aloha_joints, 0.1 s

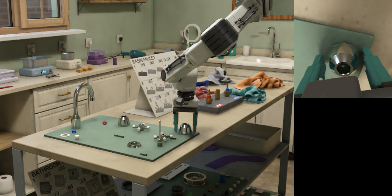R joints -79 77 130 119 -56 -64 32, 575 99 31, 0 0 -100, -99 -11 0, 64. Torso joints 585. Base. Camera 272 1689 529, 27 -94 -23, -96 -28 0
[-1.386, 1.343, 2.266, 2.069, -0.982, -1.113, 0.554, 0.69, 0.585, 0.000, 0.000, 0.000]

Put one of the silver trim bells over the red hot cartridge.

[-1.386, 1.332, 2.275, 2.057, -0.970, -1.106, 0.555, 0.69, 0.585, 0.000, 0.000, 0.000]
